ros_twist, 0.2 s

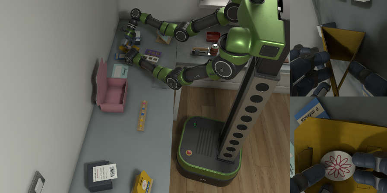R 734 -239 75, 9 15 -98, -22 -96 -16, 31, tips 0 -24 129, 12 24 130, -12 24 131. L 695 -200 64, 23 -91 -35, 22 40 -89, 21, tips 0 21 145, 12 -20 146, -12 -15 146. Base. Camera 193 1130 1300, 19 -61 -77, -96 -29 -1

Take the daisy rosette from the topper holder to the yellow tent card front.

right_twist: {linear: {x: 0.001, y: 0.004, z: -0.012}, angular: {x: 0.00, y: 0.00, z: 0.00}}
right_gripper: {position: 0.016}
right_thumb: {thumb_x: 0.000, thumb_y: 0.000, thumb_z: 0.000}
right_index: {index_x: 0.000, index_y: 0.000, index_z: 0.000}
right_middle: {middle_x: 0.000, middle_y: 0.000, middle_z: 0.000}
left_twist: {linear: {x: 0.000, y: 0.000, z: 0.000}, angular: {x: 0.00, y: 0.00, z: 0.00}}
left_gripper: {position: 0.006}
left_thumb: {thumb_x: 0.000, thumb_y: 0.000, thumb_z: 0.000}
left_index: {index_x: 0.000, index_y: 0.000, index_z: 0.000}
left_middle: {middle_x: 0.000, middle_y: 0.000, middle_z: 0.000}
cmd_vel: {linear: {x: 0.000, y: 0.000}, angular: {z: 0.00}}
